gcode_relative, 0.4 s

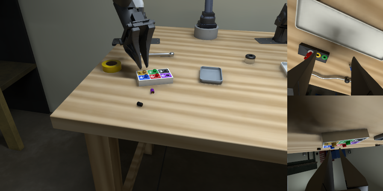R 386 -260 44, 67 39 -63, -50 87 1, 18. L 399 296 112, 7 -5 -100, 2 100 -5, 75. Camera 1003 -233 331, -84 -4 -54, -3 100 -1

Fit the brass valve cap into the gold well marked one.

T1 G91 G1 X-3.6 Y-3.8 Z42.1 A-6.2 B9.2 C-0.3 S45.2
